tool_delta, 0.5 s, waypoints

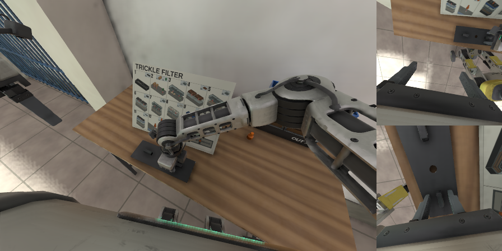R -51 484 188, 0 100 0, 39 0 92, 42. L -346 208 209, 0 100 0, 86 0 -51, 106. Base. Head 10 52. Camera 510, 0 79 62, 100 0 0

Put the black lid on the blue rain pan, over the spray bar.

R500500504500500500460 L500500500 B500500500
